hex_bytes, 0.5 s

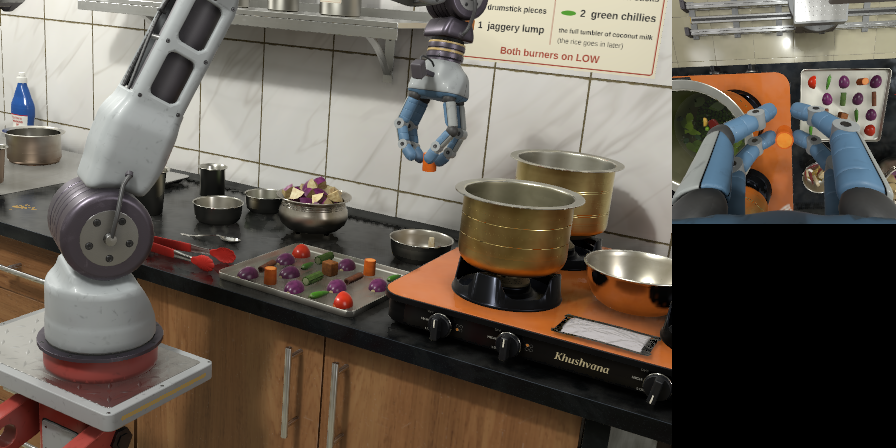R 160 240 1311, -12 97 -19, -84 0 54, 14, tips 18 -15 147, 18 15 146, -18 17 147, -18 -17 147. Camera 509, 2 27 96, 100 -6 0

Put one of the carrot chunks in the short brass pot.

69725A73F81A7C27E8E2E8008008008008008008007F07F58008117F8
